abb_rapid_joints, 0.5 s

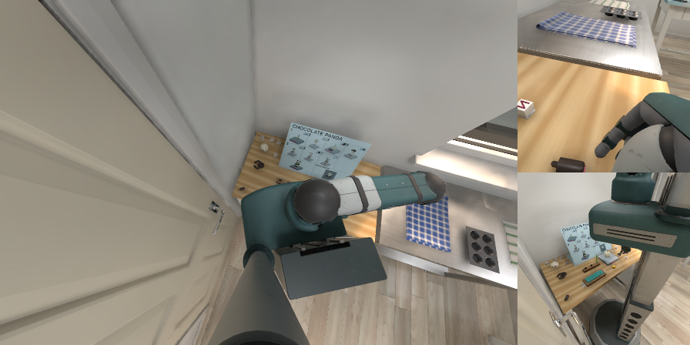R joints 91 92 123 -76 50, 88 -310 38, 45 -24 -86, -63 -77 -12, 12, tips 15 28 125, 16 66 125, 6 44 74. Torso joints 961. Base. Camera -5 163 1027, 36 -6 -93, -17 -98 0
MoveAbsJ [91.4,92.1,122.9,-75.6,49.9], vmax, fine, tool0;
g_MoveTo 11.9;
Set_thumb [15.4,28.0,124.6];
Set_index [15.7,66.0,125.3];
Set_middle [6.4,43.9,74.0];
Set_torso [961.3];
Set_base [0.0,0.0,0.0];

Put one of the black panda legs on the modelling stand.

MoveAbsJ [88.4,94.4,117.3,-72.3,49.6], vmax, fine, tool0;
g_MoveTo 11.5;
Set_thumb [15.4,28.1,123.8];
Set_index [15.6,66.4,126.0];
Set_middle [6.3,43.3,73.9];
